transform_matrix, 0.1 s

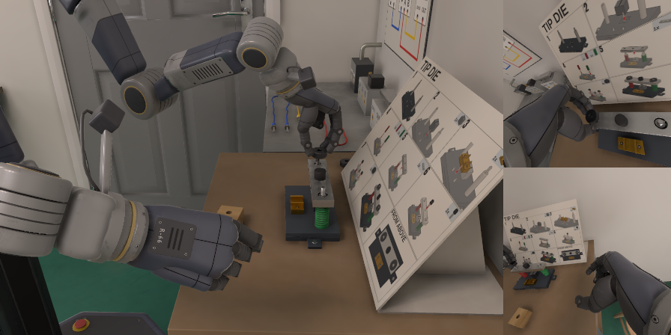R 447 -294 151, 20 72 -67, 96 -26 0, 31, tips 15 15 125, 15 79 125, 6 44 74, -10 40 66, -21 39 60. L 585 57 117, 0 0 -100, -87 -49 0, 23, tips 16 -27 124, 24 -66 126, 6 -63 125, -10 -43 56, -22 -42 51. Base. Camera 511 -722 468, -7 89 -45, 100 6 -3
right matrix: 0.176 0.965 0.195 0.447 0.644 -0.263 0.719 -0.294 0.745 -0.001 -0.668 0.151; gripper: 0.031; thumb: 0.015 0.015 0.125; index: 0.015 0.079 0.125; middle: 0.006 0.044 0.074; ring: -0.010 0.040 0.066; little: -0.021 0.039 0.060
left matrix: 0.494 -0.869 0.003 0.585 -0.870 -0.494 0.002 0.057 0.000 -0.004 -1.000 0.117; gripper: 0.023; thumb: 0.016 -0.027 0.124; index: 0.024 -0.066 0.126; middle: 0.006 -0.063 0.125; ring: -0.010 -0.043 0.056; little: -0.022 -0.042 0.051
base: 0.000 0.000 0.000

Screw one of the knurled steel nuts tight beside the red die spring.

right matrix: 0.178 0.964 0.196 0.447 0.645 -0.265 0.717 -0.294 0.743 -0.001 -0.669 0.151; index: 0.015 0.079 0.126
left matrix: 0.493 -0.870 0.004 0.585 -0.870 -0.493 0.002 0.057 0.000 -0.004 -1.000 0.118; gripper: 0.008; thumb: 0.017 -0.038 0.121; index: 0.023 -0.059 0.124; middle: 0.006 -0.059 0.123; ring: -0.011 -0.043 0.056; little: -0.021 -0.041 0.051
